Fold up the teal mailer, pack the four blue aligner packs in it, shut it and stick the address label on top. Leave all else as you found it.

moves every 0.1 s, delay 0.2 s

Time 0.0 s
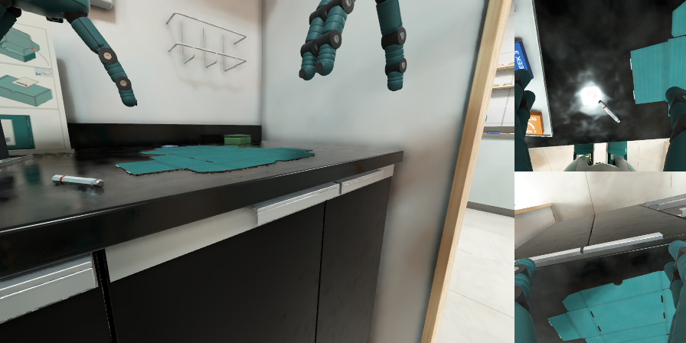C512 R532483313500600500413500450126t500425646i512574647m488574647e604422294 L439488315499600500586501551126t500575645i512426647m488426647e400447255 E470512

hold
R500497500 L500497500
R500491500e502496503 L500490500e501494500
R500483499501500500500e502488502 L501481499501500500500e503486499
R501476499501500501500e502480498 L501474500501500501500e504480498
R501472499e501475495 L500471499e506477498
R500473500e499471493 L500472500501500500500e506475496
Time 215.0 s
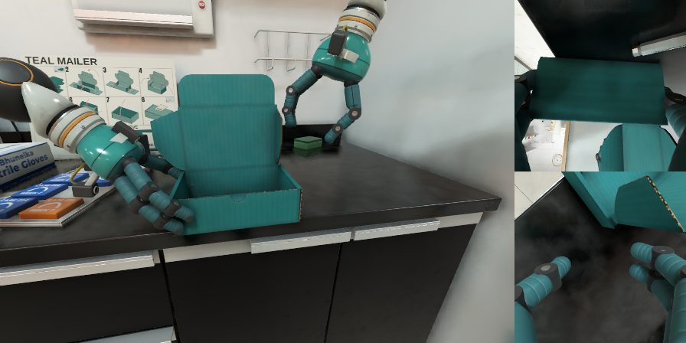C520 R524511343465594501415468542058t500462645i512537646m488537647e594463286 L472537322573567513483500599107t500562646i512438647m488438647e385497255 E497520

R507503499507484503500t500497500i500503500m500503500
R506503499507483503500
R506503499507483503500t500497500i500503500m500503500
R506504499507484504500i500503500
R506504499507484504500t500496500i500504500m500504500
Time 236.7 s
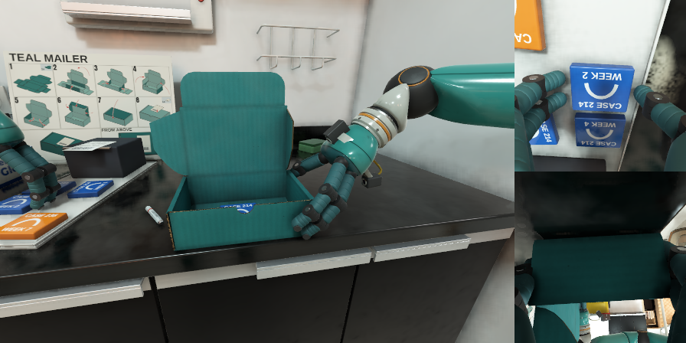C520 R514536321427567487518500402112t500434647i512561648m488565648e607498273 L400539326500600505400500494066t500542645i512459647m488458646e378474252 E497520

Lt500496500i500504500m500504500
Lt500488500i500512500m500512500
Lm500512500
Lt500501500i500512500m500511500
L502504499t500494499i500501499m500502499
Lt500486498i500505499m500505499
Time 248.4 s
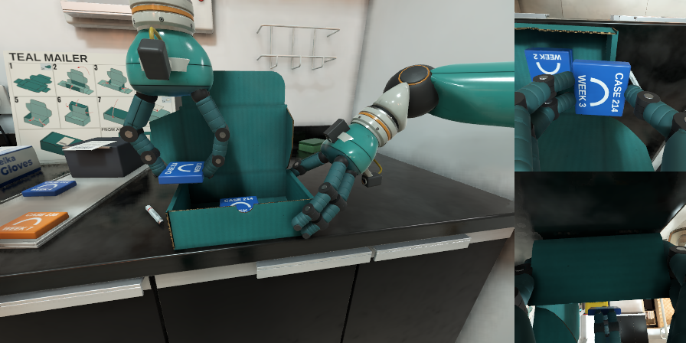C520 R514536321427567486518499402112t500434647i512560649m488565648e607498273 L480520314499600505401499484046t500532645i512468646m488469647e413469280 E497520

L520521506
L508529505e508512501
L501527503
L500518502
L500509500
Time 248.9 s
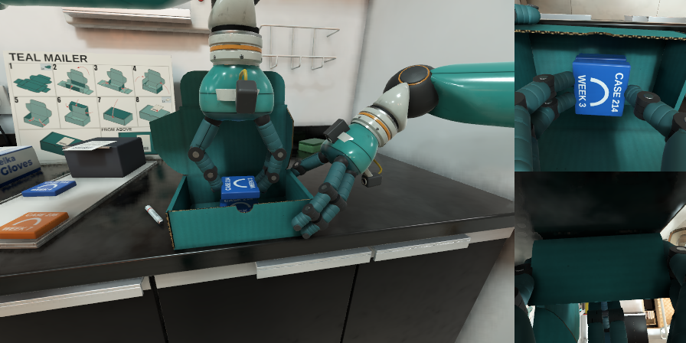C520 R514536321427567486518499402112t500434647i512560649m488565648e607498273 L495529318499600505401499484046t500532645i512468646m488469647e427474284 E497520

L500503500
hold
hold
Lt500487497i500509498m500511497
Lt500496499i500503499m500504499
Lt500501500i500499500m500499500
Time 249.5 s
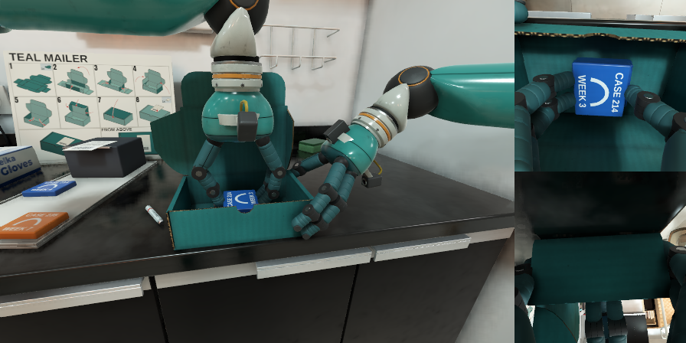C520 R514536321427567486518499402112t500434647i512560649m488565648e607498273 L495534318499600505401500485046t500532645i512468646m488469647e427476284 E497520

Lt500502500i500498500m500498500
Lt500503500i500497500m500497500
Lt500504500i500496500m500496500
Lt500505500i500495500m500495500
Lt500503500
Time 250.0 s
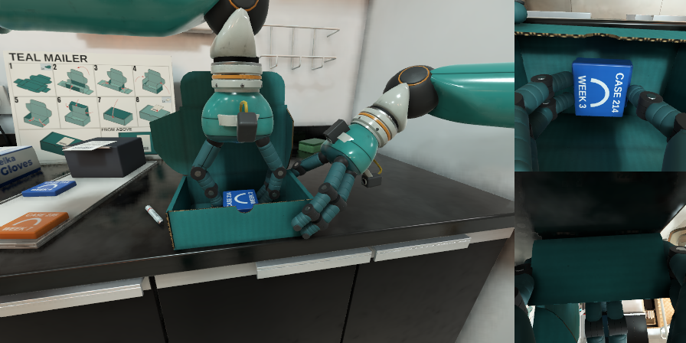C520 R514536321427567486518499402112t500434647i512560649m488565648e607498273 L495534318499600505401500485051t500535645i512467646m488467647e427476284 E497520

hold
hold
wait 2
L499497500t500503500i500498500m500497500
L499481498
L495466495t500503500i500497500
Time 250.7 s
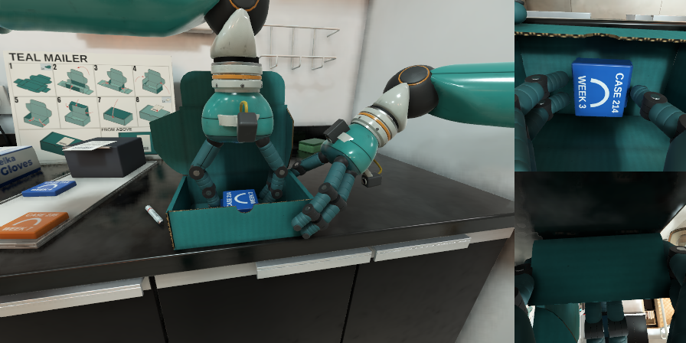C520 R514536321427567486518499402112t500434647i512560649m488565648e607498273 L495534318499600505401500485060t500539645i512462646m488462647e428476284 E497520

L483468494
L468481493500501500500
L454491493
L447496493499502500500
L444499493499502500500e452495478
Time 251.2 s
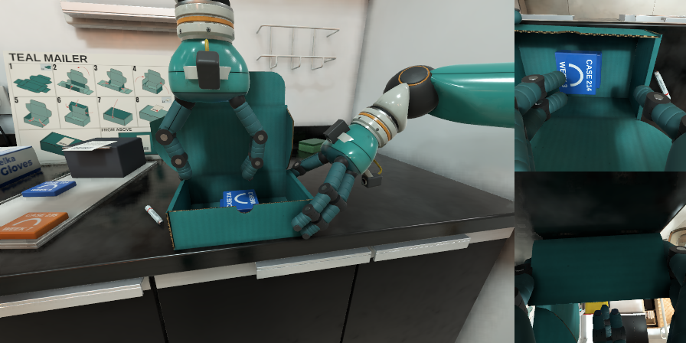C520 R514536321427567486518499402112t500434647i512560649m488565648e607498273 L485521315499600506401500485066t500542645i512459646m488459647e420470283 E497520

L444498493500502500500
L445498493500502500500
L445498495499502500500
L446501501499502501500
L446503510500502501500
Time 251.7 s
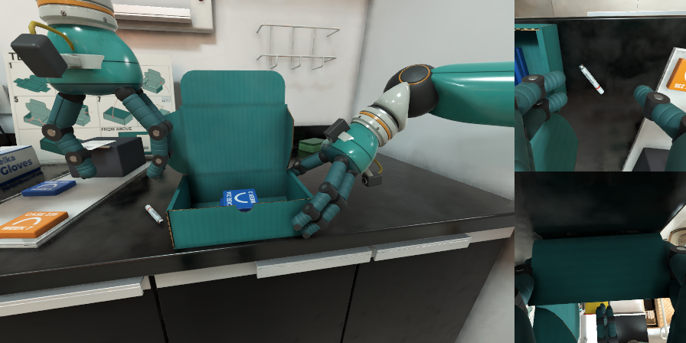C520 R514535321427567486518499402112t500434647i512560649m488565648e607498273 L455520311500600506401501489066t500542645i512459646m488459647e394468270 E497520

L450506520500502500500
L453508528500502500500
L456509532
L455510534500501501500e502501501
L455509533500502501500
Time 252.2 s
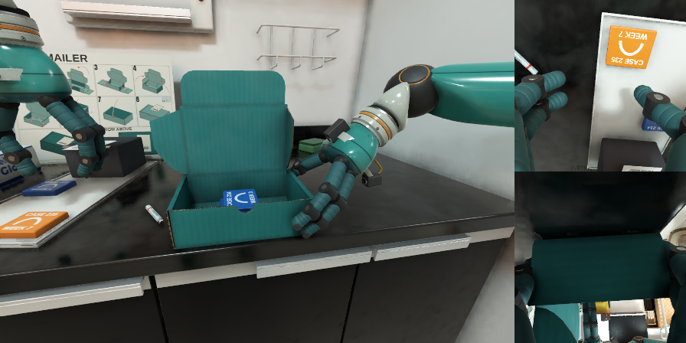C520 R514535321427567487518499402112t500434647i512560649m488565648e607498273 L427522321500600505400500493066t500542645i512459646m488459647e382468258 E497520

L456508533501502500500
L456511533501502500500
L459509531501502501500
L474505520
hold
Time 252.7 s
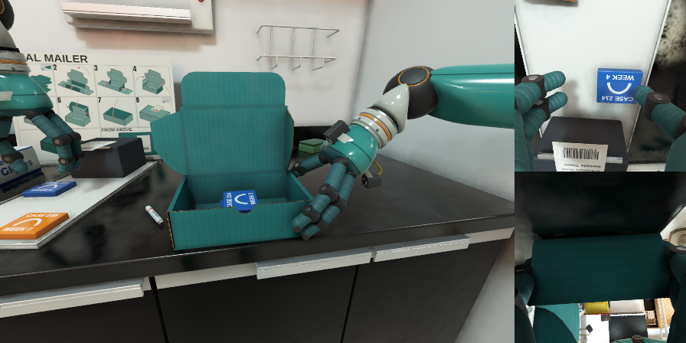C520 R514536321427567486518499402112t500434647i512560649m488565648e607498273 L403528338500600505400501496066t500542645i512459646m488459647e386471262 E497520

hold
hold
L500511500500499500500
L500521500
L500522500500499500500
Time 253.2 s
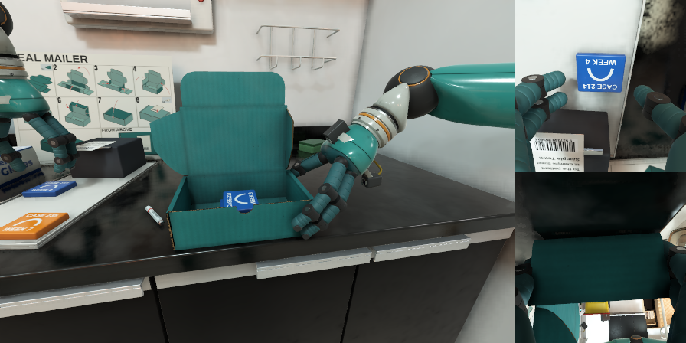C520 R514536321427567487518500402112t500434647i512560649m488565648e607498273 L399529341499600505400500497066t500542645i512459646m488459647e389471264 E497520

L500516500500499500500
L500513500500499500500
L500511500
L500506500
L500503500
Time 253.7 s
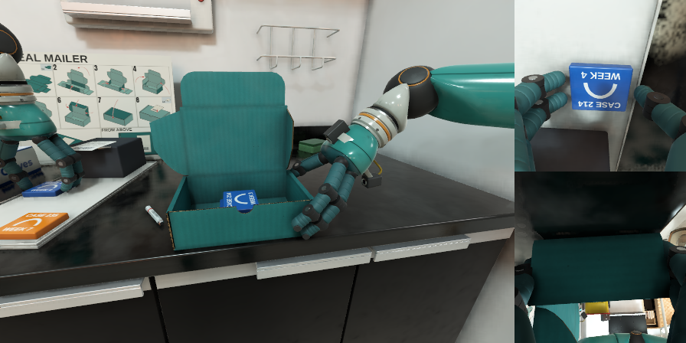C520 R514536321427567486518499402112t500434647i512560649m488565648e607498273 L398539341500600505400500495066t500542645i512459646m488459647e389476265 E497520

Li500500501
Lt500496501i500504501m500504500
Lt500488500i500512500m500512500
Li500512500m500512500
Lt500488500i500512500m500506500
Lt500496500i500501500m500502500
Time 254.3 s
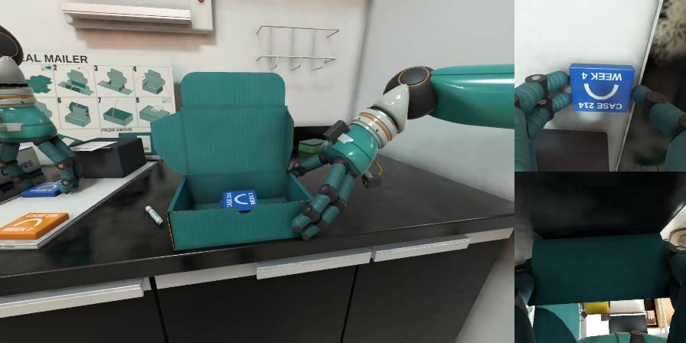C520 R514536321427567487518499402112t500434647i512560649m488565648e607498273 L398539341499600505400499495057t500539646i512464647m488465647e389477265 E497520

Lt500489498i500505499m500507498
Lt500483496i500510498m500512497
Lt500482496i500511498m500513497
Lt500481496i500513498m500514497
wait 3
L501486500
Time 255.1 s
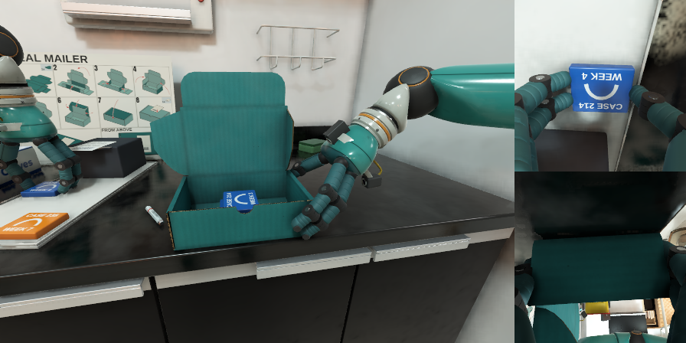C520 R514536321427567487518499402112t500434647i512560649m488565648e607498273 L398539342499600505400499495055t500537645i512465646m488466646e389476265 E497520

L502470499
L507466495e494481496
L515476488
L527485480500499500500
L537489474500498500500
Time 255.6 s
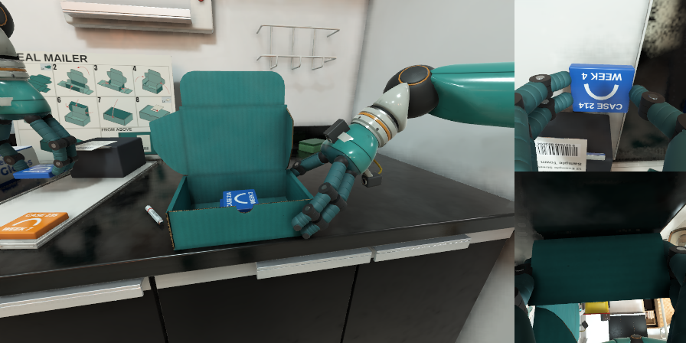C520 R514536321427567486518499402112t500434647i512560649m488565648e607498273 L401528340499600505400500495055t500537645i512465646m488466646e388471264 E497520

L541492470
L542493469499499499500
L542495469499498499500
L543494469e500495499
L544494469499499500500e503495503
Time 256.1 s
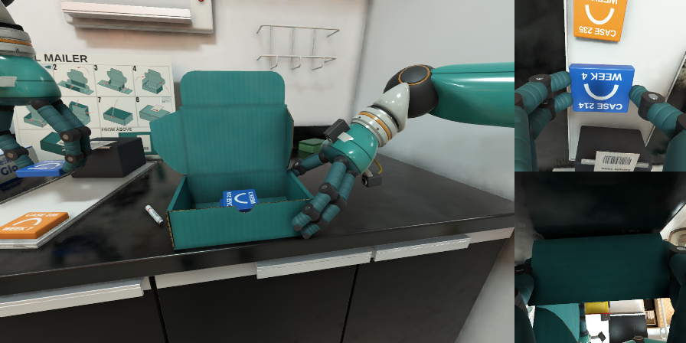C520 R514536321427567486518500402112t500434647i512560649m488565648e607498273 L421523325499600506400500492055t500537645i512465646m488466646e383468259 E497520

L544494472499499500500e507497508
L547497480499498500500
L549497489
L551499497499499499500
L552501504499499499500
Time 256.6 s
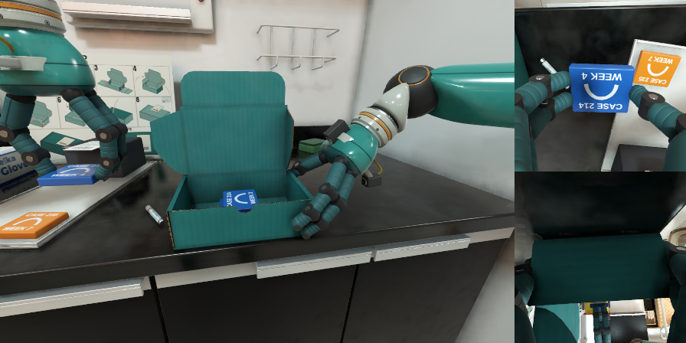C520 R514536321427567486518499402112t500434647i512560649m488565648e607498273 L446520312499600506401499489055t500537645i512465646m488466646e386467262 E497520

L553501507500498500500
L552501507
L553501507500499499500
L551501507500498499500e544499519
L547503506e542498515
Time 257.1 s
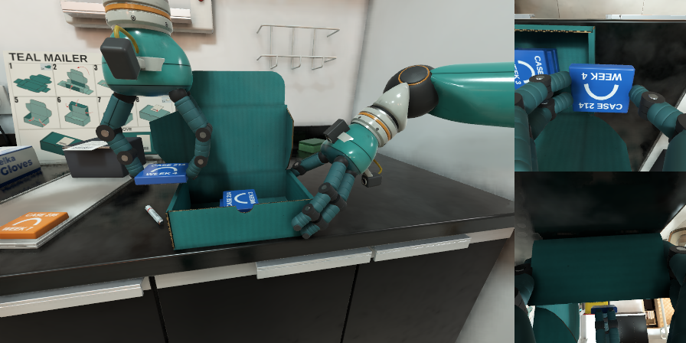C520 R514536321427567486518499402112t500434647i512560649m488565648e607498273 L474520314499600505401499486055t500537645i512465646m488466646e406469277 E497520

L540506506
L527515506
L514523506
L504523504501499500500
L500518501
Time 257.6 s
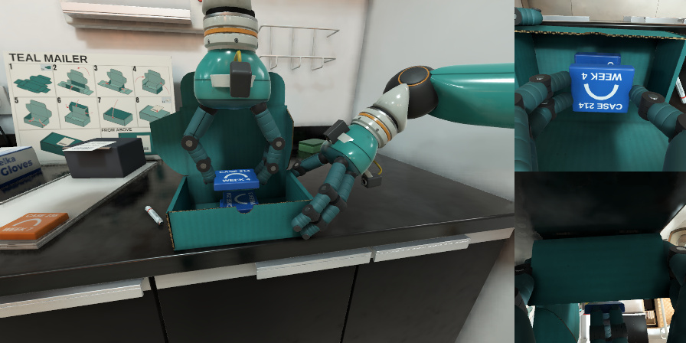C520 R514536321427567486518499402112t500434647i512560649m488565648e607498273 L494525317499600505401500485054t500537645i512465646m488466646e426471284 E497520

L499510500
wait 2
Lt500486498i500510499m500511499
Lt500495500i500503500m500504500
Rm500485503 Lt500501500i500499500m500499500
Lt500502500i500498500m500498500
Lt500503500i500497500m500497500
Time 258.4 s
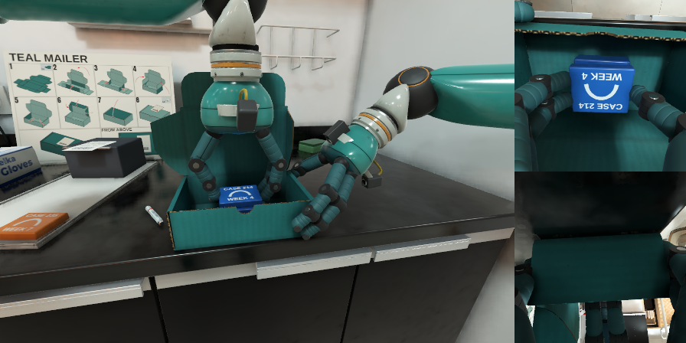C520 R514536321427567486518499402112t500434647i512560649m488565648e607498273 L495531318499600505401500484055t500537645i512465647m488465646e427475284 E497520

Lt500504500i500496500m500496500
Lt500505500i500495500m500494500
Lt500503500
Lt500501500
hold
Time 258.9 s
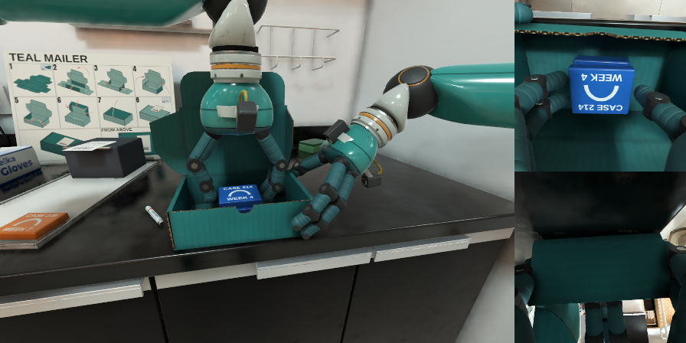C520 R514536321427567486518499402111t500434647i512560649m488564648e607498273 L495531318499600505401500484067t500543645i512459647m488459647e427475284 E497520

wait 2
L500498500t500499500m500501500
L500488497501500500500
L499477493503500501500i500501500
L499472492503500501500t500496500i500504500m500503500
L497473492503500499500t500499500i500501500m500501500
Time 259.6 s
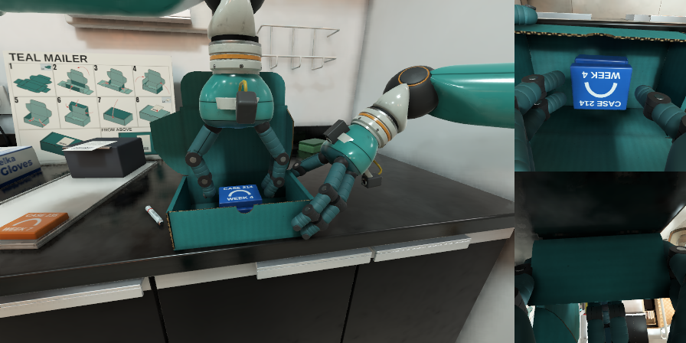C520 R514536321427567486518499402111t500434647i512560649m488564648e607498273 L495529317499600506401500484068t500543645i512458647m488458647e427474284 E497520

L487476493501498493500t500495500i500503500m500504500
L476479493499497486500t500499500i500501500m500501500
L470481494498496482500
L470481494498496481500t500499500i500501500m500501500e447504476
L471481494498496481500t500499500
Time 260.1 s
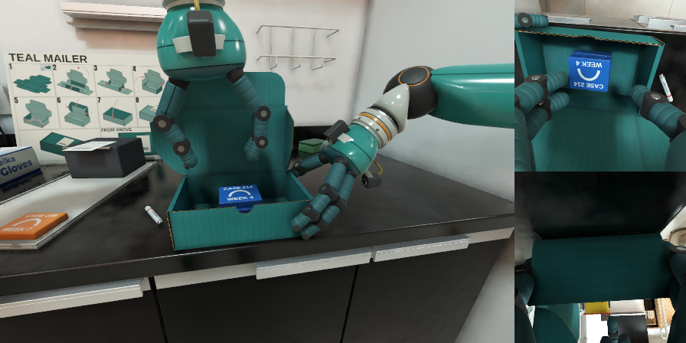C520 R514536321427567487518499402111t500434647i512560649m488564648e607498273 L488515313512599510403514481061t500539646i512461647m488461647e416469281 E497520

L471481494498496481500
L471481494498496482500i500501500m500501500
L471483495497496482500
L476486499496495482500t500496500i500503500m500503500
L481489504495494483500t500498500
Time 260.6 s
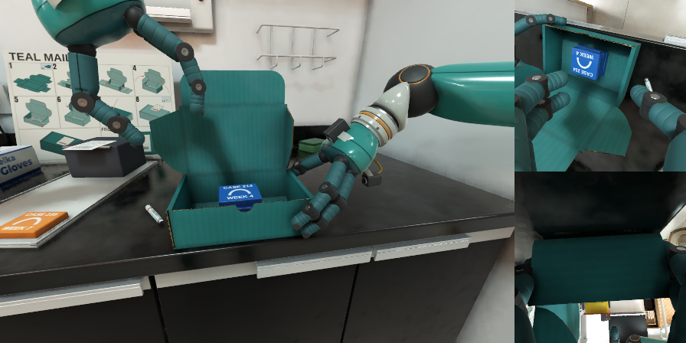C520 R514535321427567487518500402111t500434647i512560649m488564648e607498273 L473504310545589509415545473060t500539646i512462647m488462647e390472266 E497520

L487493509493493484500t500494499i500504499m500504499
L490496513491492485500t500499500i500501500m500501500
L493498514490492486500
L494499515490492486500t500500501
L495499515491492486500t500501500i500501500m500501500
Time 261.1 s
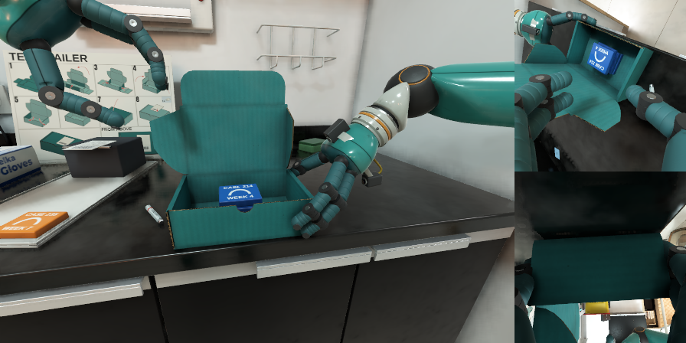C520 R514535321427567487518499402111t500434647i512560649m488564648e607498273 L465499313568573506437564456053t500535645i512465646m488465646e380478255 E497520

L494499515491492486500t500499500i500501500m500501500
L494499515491492486500t500496499i500503500m500503500
L495500515490491486500t500499500
L495499515490491486500t500495499i500504499m500504499e501511497
L496499515490492486500t500500501i500502500m500502500
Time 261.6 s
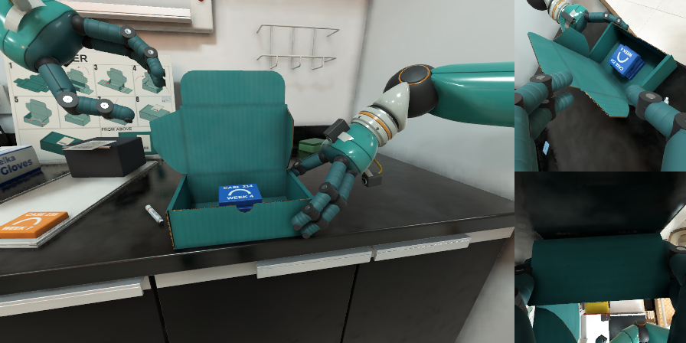C520 R514535321427567487518499402111t500434647i512560649m488564648e607498273 L462498321584553507462568437050t500533645i512466647m488466647e380485253 E497520

L501501515491492487500t500497500i500502500m500502500
L507503516493493489500t500501500i500500501m500500501
L519504515t500496499i500502500m500502500
L529506513500499498500t500499500i500501500m500500501
L531507510502500500500t500496499i500503499m500503499
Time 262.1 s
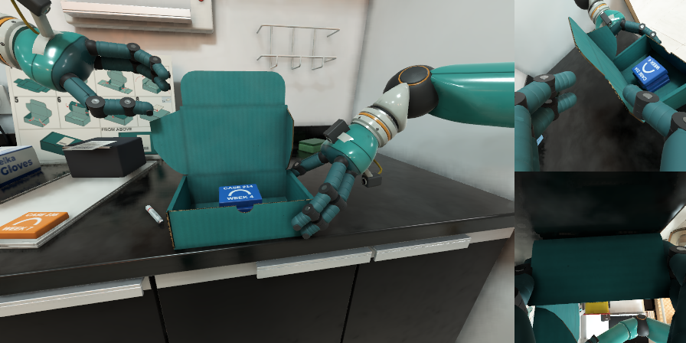C520 R514536321427567486518499402111t500434647i512560649m488564648e607498273 L463498330593534512487562423046t500531645i512469647m488469647e383492254 E497520

L526507506503501500500t500498501i500503500m500503500
L515503504504501500500t500495499i500504499m500505499
L504502502504501501500t500488497i500510498m500510498
L499500501505501501500t500479492i500516495m500516495
L500500501508501501500t500479491i500516495m500516495
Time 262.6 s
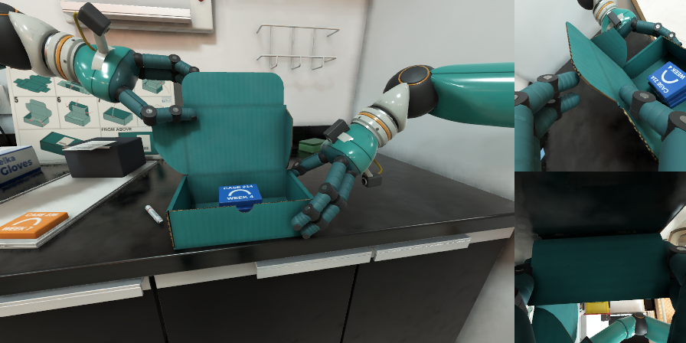C520 R514536321427567486518499402111t500434647i512560649m488564648e607498273 L476500334593533512486566426036t500526645i512473646m488473646e390496260 E497520

L500500500512501501500t500488495i500510497m500509497e496501495
L499500499515500501500t500489497i500514497m500509499
L499500498516500502500t500491498m500505500
L499500497517500503500t500491498
L499500498518499504500t500493499i500510498m500501501
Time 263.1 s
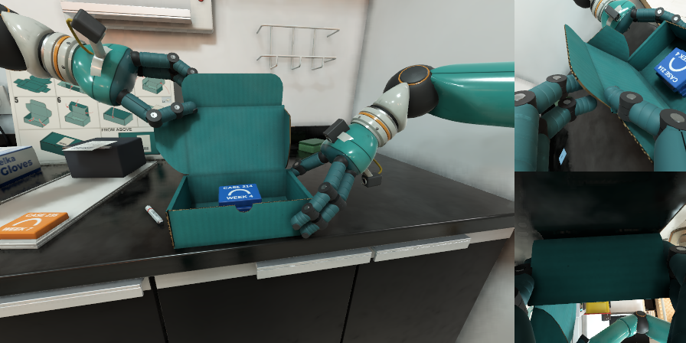C520 R514536321427567487517499401111t500433647i512560649m488564648e607498273 L476501334593532518484579440008t500512641i512482644m488491642e389497259 E497520

L499500499518499505500t500496499i500506498m500499501
L500501498517499505500t500499499i500502499
L500502498516498505500t500500498i500500499m500500499
L500504498516498506500t500500499
L501506498517497507500t500499499i500502499m500501499e492499491
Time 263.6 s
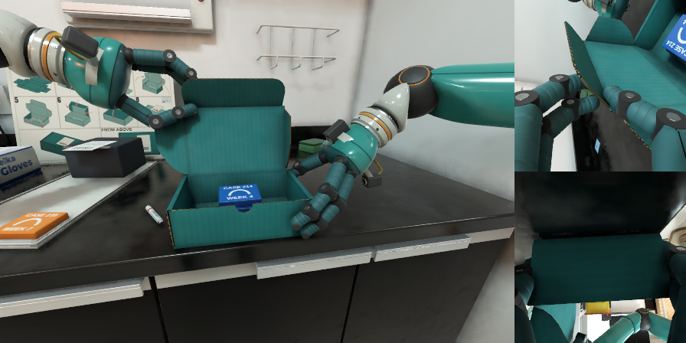C520 R514536321427567487517499401111t500433647i512560649m488564648e607498273 L476501333590532530478592467007t500512642i512483645m488492642e386500254 E497520

L501507498516496506500t500499500i500503500
L501508498515496506500t500505503i500500501m500493504
L501508498513496505500t500497500i500507499m500499502
L501507499511496504500t500488495i500515495m500508498
L501507499511496505500t500480489i500522491m500517492
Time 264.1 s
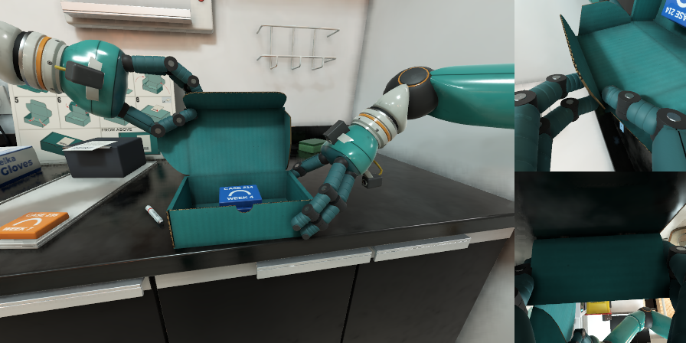C520 R514536321427567486517498401111t500433647i512560649m488564648e607498273 L476503332584531545469595494009t500511641i512480646m488490643e382500249 E497520

L501506498511497507500
L501507498512497509500t500483491i500521492m500518492
L501507498512498510500t500483490
L501506499507499507500
Lt500484491i500519492m500516492
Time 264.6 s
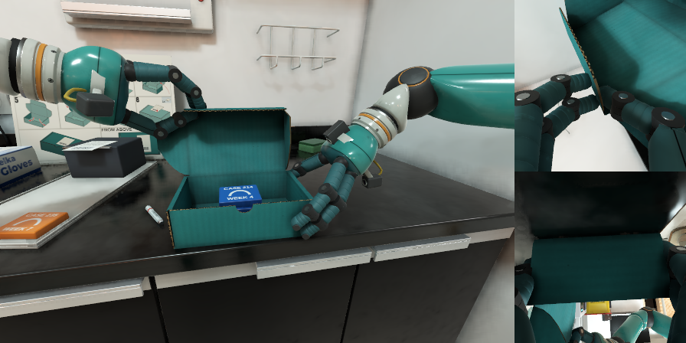C520 R514536321427567486517498401111t500433647i512560649m488564648e607498273 L476504332578527557458590513000t500505640i512485645m488492644e380500246 E497520

L498505499497500500500t500489494i500515494m500512494
L495504498494501498500t500493497i500510497m500508497
L493503499493501498500t500498499i500504499m500503499
L492502499493500498500t500501500i500499500m500499500
L492501498493500497500t500502500i500498500m500498500
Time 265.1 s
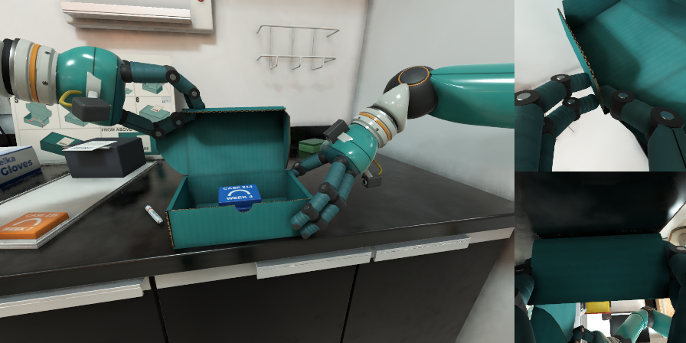C520 R513536321426566486517499401111t500433647i512560649m488563648e607498273 L475504331578527556459590514000t500505641i512484645m488492644e379499245 E497520

L491500498493501496500t500500499i500502499m500501499e496496496
L491500498493501496500t500501500i500502499m500501499
L489499498494501497500t500504500i500500499m500498499
L484499495496501497500t500516503i500493500m500488501
L478499494t500516504i500496500m500491502
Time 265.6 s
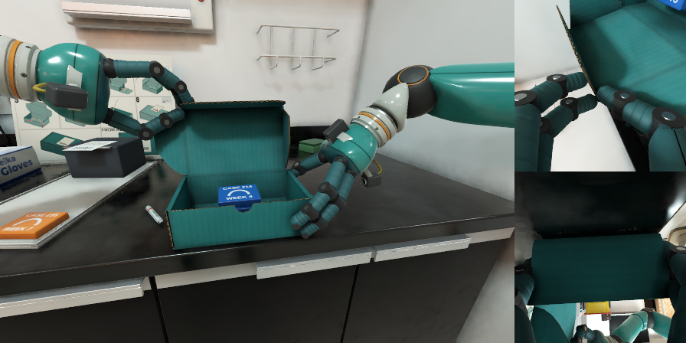C520 R513536321427567486517499402111t500433647i512560649m488563648e607498273 L471504330580528552465594504004t500506640i512480646m488490644e377498243 E497520

L472500493t500523504i500489500m500487502
L472500492t500520502i500493500
L482500495t500516502i500498501m500493501
Lt500504501i500503501
Lt500494500i500504500
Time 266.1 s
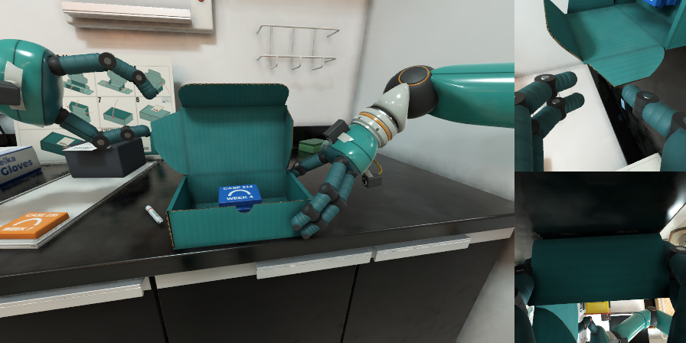C520 R514536321427567486517499402111t500433647i512560649m488563648e607498273 L459504327581528551467594501040t500531645i512470646m488477646e373499234 E497520

Lt500492500
Lt500494500
L500500500499500501500t500497500
L498502502494500505500
L495503503489499509500
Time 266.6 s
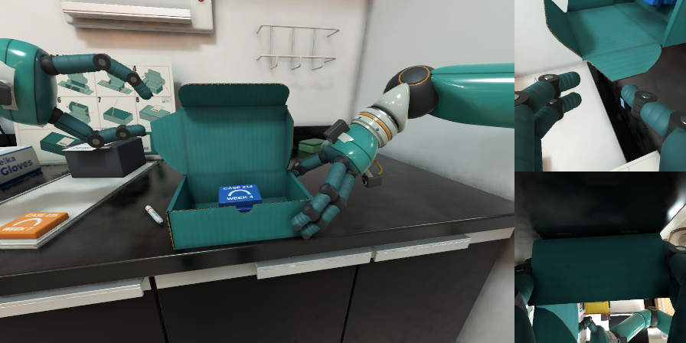C520 R514536321427567487518499402111t500433647i512560649m488563648e607498273 L458504326581528551467594501039t500529646i512473646m488474647e373499233 E497520

L492503504486499511500
L492503505485499512500e500469517
L492503505486500512500
L492503505486500512500
L493504504486499512500
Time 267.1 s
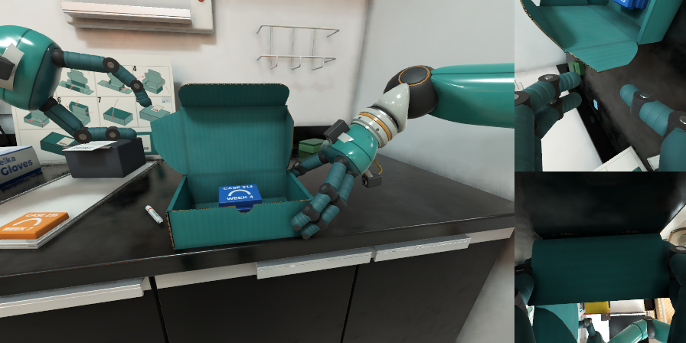C520 R514536321427567487518499402111t500433647i512560649m488563648e607498273 L455505328575549545453587483038t500529646i512473646m488473647e372487239 E497520

L494504505486499513500
L493504505486500513500
L493504505486500512500
L494504505486499512500
L495504506486499512500
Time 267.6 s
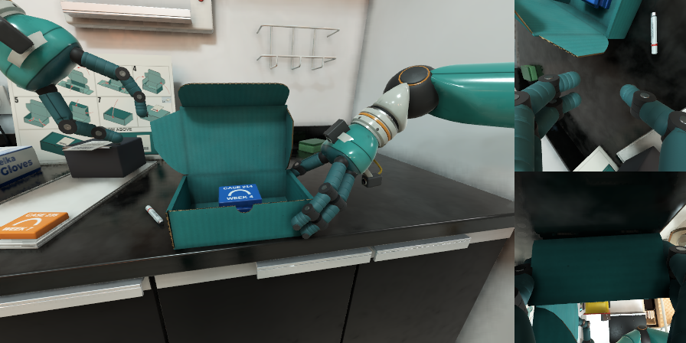C520 R514536321427567487518499402111t500433647i512560649m488563648e607498273 L450508330559576527434564461038t500529646i512473646m488473647e377478251 E497520

L497503506487499512500
L502503506488500511500
L513501507492500507500
L525500507496500503500
L530501506
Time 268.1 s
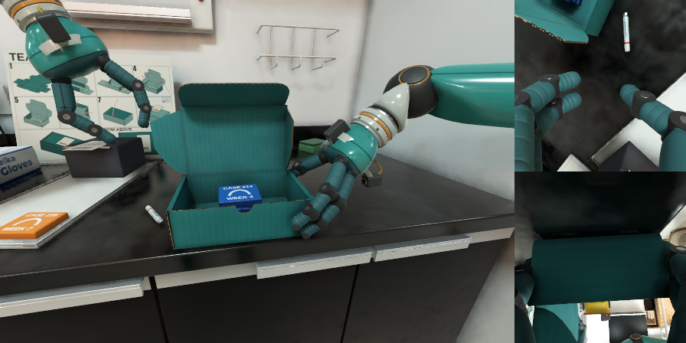C520 R514536321427567487518499402111t500433647i512560649m488563648e607498273 L448510333542590509425540448038t500529646i512473646m488473647e388473264 E497520

L532502505
L531503504
L528503501500499500500t500502500i500498500m500497500
L517502496501495500500e502497502
L507500491501490500500t500503500i500496500m500496500
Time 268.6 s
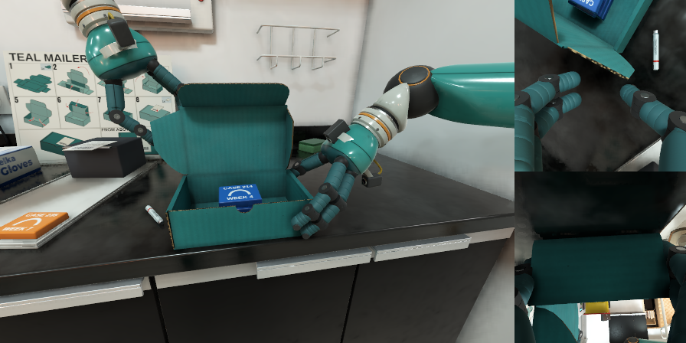C520 R514536321427567487518499402111t500433647i512560649m488563648e607498273 L465511336540592505424536446038t500529646i512473646m488473647e399473272 E497520

L502498488501488500500t500503500i500496500m500496500
L502499487502488500500t500504500i500496500
L504500484506488499500t500505500i500496500m500496500
L506501482508488499500t500505500
L509500485504487500500
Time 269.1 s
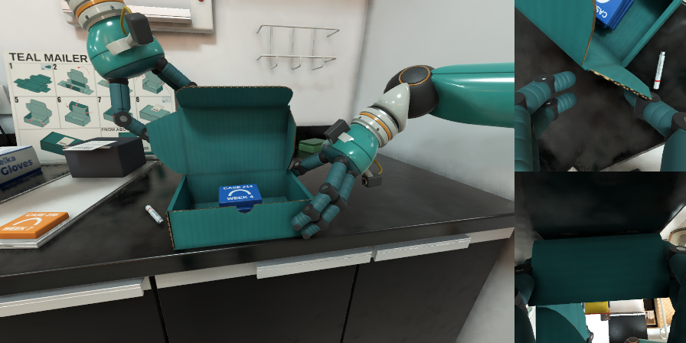C520 R514536321427567487518500402111t500433647i512560649m488564648e607498273 L468511331538591516435538434048t500533646i512468646m488468647e396472270 E497520

L510500490498485501500t500500499i500500501m500501500
L510498497492487500500t500494499i500504500m500505499
L507498501488489499500t500486497i500509498m500510498
L505498503487491498500t500477494i500516496m500516496
L504498502489493497500t500476492i500519495m500518495
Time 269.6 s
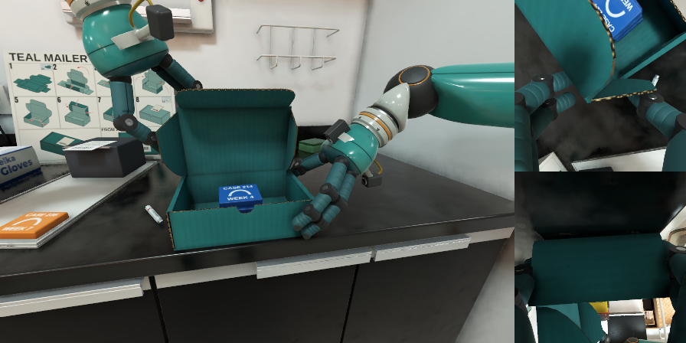C520 R514536321427567486518500402111t500433647i512560649m488564648e607498273 L473511326532592523452537420048t500534645i512468647m488469646e393471269 E497520

L504498500493494495500t500483495i500514497m500513497
L504499498497493493500t500494500i500509499m500506500
L503500496499493492500t500503504i500503501m500498503
L503500495500493490500t500505504i500502501m500496503
L503501498500493488500i500500502
